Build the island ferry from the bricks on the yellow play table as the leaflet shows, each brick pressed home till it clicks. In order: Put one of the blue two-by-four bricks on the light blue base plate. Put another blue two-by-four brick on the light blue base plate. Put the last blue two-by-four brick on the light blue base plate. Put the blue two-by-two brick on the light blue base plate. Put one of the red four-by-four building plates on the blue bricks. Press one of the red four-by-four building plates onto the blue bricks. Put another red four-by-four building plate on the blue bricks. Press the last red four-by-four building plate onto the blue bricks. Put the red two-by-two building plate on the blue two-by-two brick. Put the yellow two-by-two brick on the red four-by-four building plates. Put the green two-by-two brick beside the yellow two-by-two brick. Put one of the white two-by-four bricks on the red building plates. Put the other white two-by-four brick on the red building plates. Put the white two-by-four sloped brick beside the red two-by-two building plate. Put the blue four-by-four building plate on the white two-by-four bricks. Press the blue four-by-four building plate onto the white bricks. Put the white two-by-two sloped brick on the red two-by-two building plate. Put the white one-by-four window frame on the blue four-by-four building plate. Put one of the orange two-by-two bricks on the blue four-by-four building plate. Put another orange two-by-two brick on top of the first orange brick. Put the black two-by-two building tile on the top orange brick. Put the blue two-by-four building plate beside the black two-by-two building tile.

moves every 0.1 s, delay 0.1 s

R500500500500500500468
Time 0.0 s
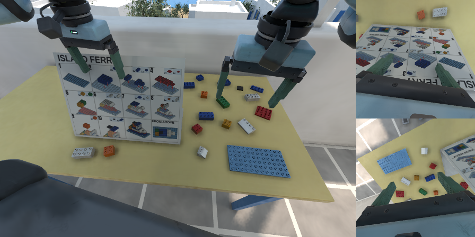C551 R541555309500600499404500528110e602513264 L446555339500600499404500527110e385516296 E515551

R499508506500499500500 L500491500
R496520514500497500500 L500478500
R494531522500496500500 L502467502
R493538528500495500500 L503461505
R493542531501494500500 L509466515
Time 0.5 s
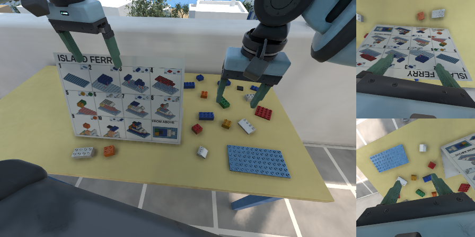C551 R539567318500600499403500522078e597520269 L447542340500600499404501527110e388511297 E515551

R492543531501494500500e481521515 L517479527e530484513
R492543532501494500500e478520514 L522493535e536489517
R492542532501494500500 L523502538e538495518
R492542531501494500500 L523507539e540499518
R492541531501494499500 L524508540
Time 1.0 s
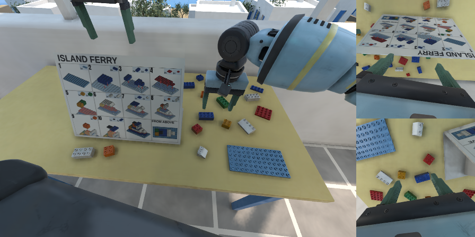C551 R535590334500600499401500511078e585532277 L458538357500600499404501527110e408506305 E515551

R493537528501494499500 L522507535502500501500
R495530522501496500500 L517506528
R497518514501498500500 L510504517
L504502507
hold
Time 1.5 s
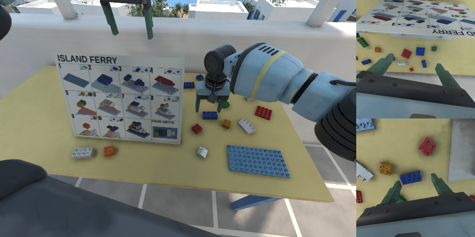C551 R533604344500600499400500505078e574540280 L465540369500600500404500527110e423508310 E515551

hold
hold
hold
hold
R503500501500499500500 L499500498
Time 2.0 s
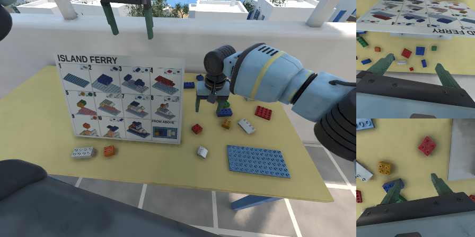C551 R533604344500600500400500505078e575540280 L465540370500600500404499527110e423508310 E515551

R520501506500497500500 L490500489
R536502510500496500500 L479500477
R528501507 L470499466e449500484
R509500502 L467499461e448499479
L464500458
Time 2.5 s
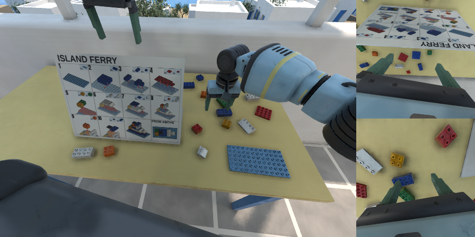C551 R543604347500600500400500501078e579541279 L454540356499600501404499527110e403508304 E515551

L464500458499500499500
L464500459
L465500460
L471500466e469508476
L478500475
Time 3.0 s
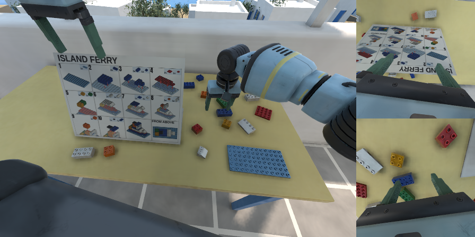C551 R544604347500600500400500501078e579541279 L436540336501600501404500527110e380513290 E515551

L488500486
L496500495
hold
hold
R521500505500496500500
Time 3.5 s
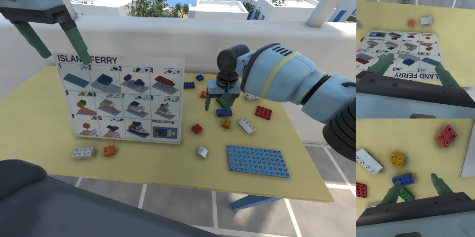C551 R543604347500600500400500501078e579541279 L432540332500600500404500527110e377514288 E515551

R538500509500493500500e513498496
R530500507
R510500503501498500500
hold
R500500500500500500500
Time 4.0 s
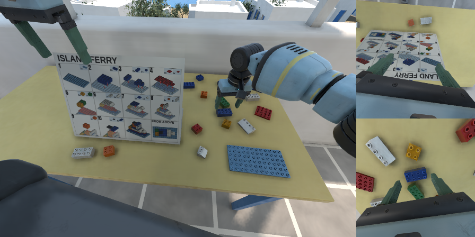C551 R554604349500600501400500494078e583541278 L432540332500600500404500527110e377514288 E515551

hold
hold
R500510500
R500519500
R500521500
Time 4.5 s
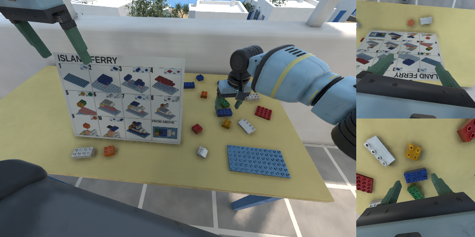C551 R554608349500600500400500494078e582543278 L432540332500600500404500527110e377514288 E515551

R500517500
R499510500
R499505500
hold
hold
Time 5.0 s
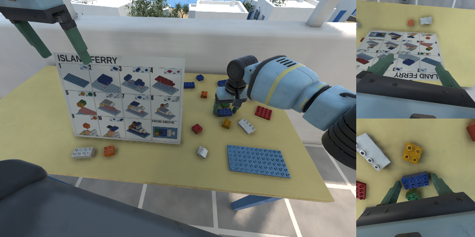C551 R554613349500600500400500494078e581546278 L432540332500600500404500527110e377514288 E515551

R501499500500500500460
R501499500500500500460
R500500500500500500460
R500500500500500500460
R500498500500500500490
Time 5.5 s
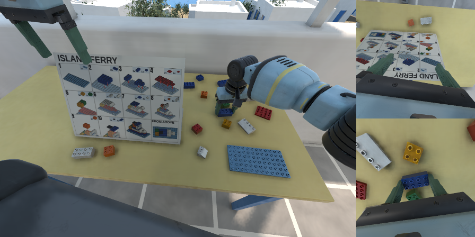C551 R554613349500600500400500494062e581546278 L432540332500600500404500527110e377514288 E515551

R500486500500500500490
R500473500500500500490
R500467500
R500468497e505480499
R505476485500502500500
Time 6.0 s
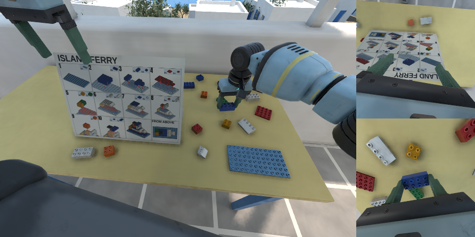C551 R554600349500600500400500494062e583539278 L432540332500600500404500527110e377514288 E515551

R511486471500504500500
R515498458499504501500
R517506450499504501500
R518511448499505501500e547498469
R518512447499505500500e542498468
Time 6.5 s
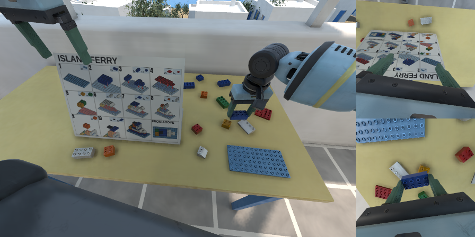C551 R562599327500600501400500502062e607536265 L432540332500600500404500527110e377514288 E515551

R518511447499505500500
R518511447499505501500
R519511446499505501500
R518511448499505500500
R514510457499505500500
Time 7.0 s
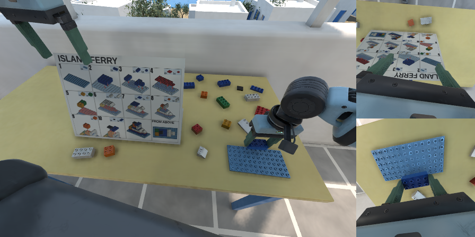C551 R571604299500600501401500511062e625538246 L432540332500600500404500527110e377514288 E515551

R510508468e515499477
R506504482499502500500e508497487
Re503500495
hold
hold
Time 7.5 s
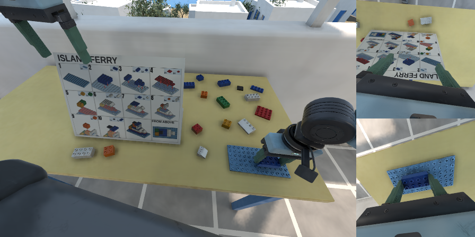C551 R574606290500600500401500514062e630538239 L432540332500600500404500527110e377514288 E515551

R500507499500499500500
R500513497
R500512498
R500507500
R499503502
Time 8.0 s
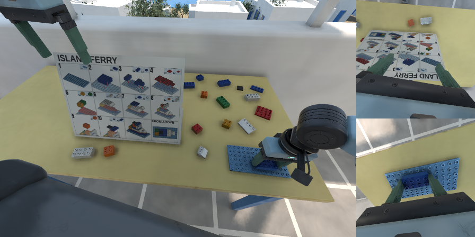C551 R574610289500600500401500514062e630540239 L432540332500600500404500527110e377514288 E515551

R498503503
R499503503
R501502502
R502502499
R501503497
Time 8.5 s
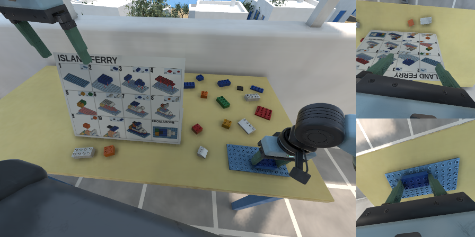C551 R574610290500600500401500514062e629540239 L432540332500600500404500527110e377514288 E515551

R500505497
R500508499
R500510499
R500512499
R500514499498500501500
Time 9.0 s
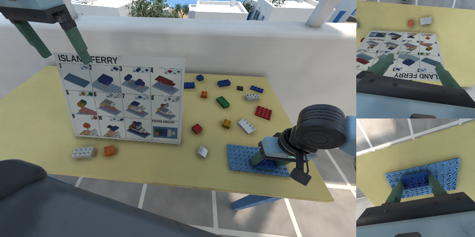C551 R574610290500600501401500514062e630540239 L432540332500600500404500527110e377514288 E515551

R500515499497500501500
R500516499499500501500
R500517499501500501500
R499517499501500501500
hold
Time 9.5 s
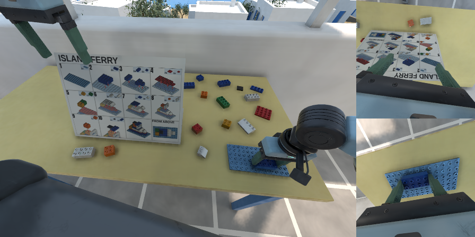C551 R574610290500600502401500514062e630541239 L432540332500600500404500527110e377514288 E515551

hold
R500507499
R500498499
R500496499
R500497499500500500500
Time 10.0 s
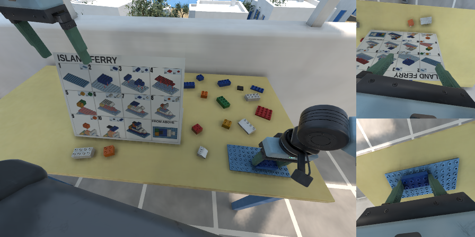C551 R573609289499600502401499514062e630540238 L432540332500600500404500527110e377514288 E515551

hold
hold
R500499502
R499499503499501500500
R499500502
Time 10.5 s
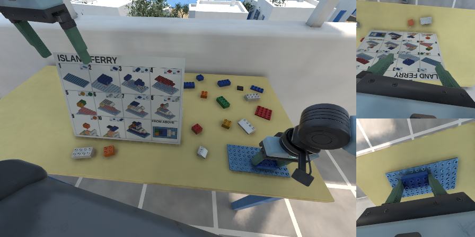C551 R573609290500600501401500514062e630540239 L432540332500600500404500527110e377514288 E515551

R500503500e499496502
R501504500e500499500
R501504502e499501501
R500502503
R498501502
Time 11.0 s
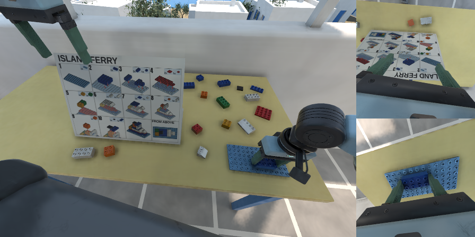C551 R574610291500600501401500514062e629540240 L432540332500600500404500527110e377514288 E515551

R498501500
R499500497
R501501497
hold
R501501501
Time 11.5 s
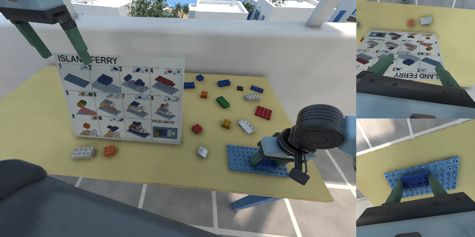C551 R573610290500600501401500514062e629540239 L432540332500600500404500527110e377514288 E515551

R501502503
R501504502
R500507500
R500509500
R500510500
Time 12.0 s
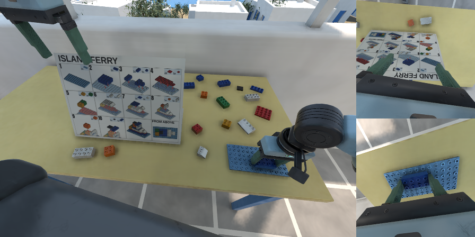C551 R574610291500600501401500514062e629540240 L432540332500600500404500527110e377514288 E515551

R500512500498500500500
R500513500
R500511500500500500500
R500512500503500500500
hold
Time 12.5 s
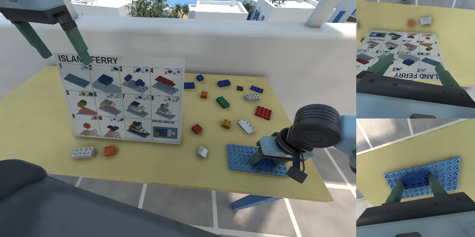C551 R574611291501600502401500514063e629541240 L432540332500600500404500527110e377514288 E515551

hold
R500506500
R500502499501500500510
R500501499501500500509
R500500500
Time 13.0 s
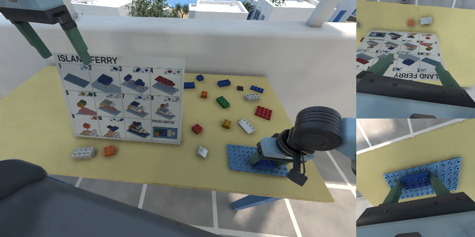C551 R573611290501600503401500514071e629541239 L432540332500600500404500527110e377514288 E515551

hold
R500496501
R500480500
R502465499
R515469496e508484485
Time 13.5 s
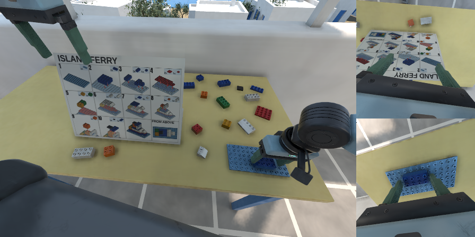C551 R574603290501600504401500514071e630538238 L432540332500600500404500527110e377514288 E515551

R530484493499500500500e513491474
R543497490498500501500e514499467
R550504488
R552509487498500500500
R551509488
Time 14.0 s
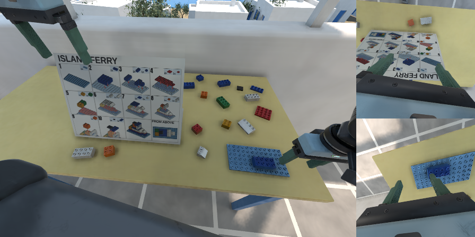C551 R596601285500600501401499514071e637537220 L432540332500600500404500527110e377514288 E515551

R543508490
R532506492499500500500
R518503496
R506501499
hold
